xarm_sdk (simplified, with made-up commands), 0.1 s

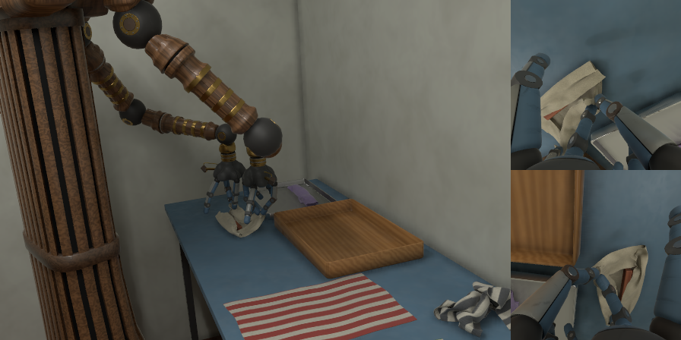R 557 -106 68, -1 0 -100, -50 87 1, 0, tips 0 -5 175, 146 0 157, -1 14 178, -146 0 158. L 553 69 61, 0 1 -100, 20 98 1, 0, tips 0 10 184, 115 0 177, 0 -8 183, -124 0 174. Base. Camera -579 -1548 725, 59 76 -26, 77 -63 -8
right.set_servo_cartesian([556.7, -105.8, 67.7, 179.6, -0.2, -149.9])
right.set_gripper_position(0)
right.move_thumb(0.0, -4.5, 175.4)
right.move_index(145.8, 0.0, 157.2)
right.move_middle(-1.3, 14.3, 177.5)
right.move_ring(-145.8, 0.0, 157.7)
left.set_servo_cartesian([552.9, 68.5, 61.4, 179.6, 0.2, 168.5])
left.set_gripper_position(0)
left.move_thumb(0.0, 10.3, 183.5)
left.move_index(115.1, 0.1, 177.4)
left.move_middle(0.0, -8.0, 182.9)
left.move_ring(-123.8, -0.2, 174.3)
base.move(0.0, 0.0, 0.0)

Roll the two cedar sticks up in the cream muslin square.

right.set_servo_cartesian([556.7, -105.6, 67.6, 179.6, -0.2, -149.9])
right.move_thumb(0.0, 2.9, 170.6)
right.move_index(145.6, 0.0, 157.3)
right.move_middle(-0.2, 5.9, 173.2)
right.move_ring(-146.2, 0.0, 157.9)
left.set_servo_cartesian([552.6, 68.4, 64.3, 179.6, 0.1, 168.5])
left.move_thumb(0.0, -8.7, 173.6)
left.move_index(115.3, 0.1, 177.6)
left.move_middle(0.0, 12.5, 171.7)
left.move_ring(-128.5, -0.2, 171.1)
base.move(0.1, 0.2, 0.0)
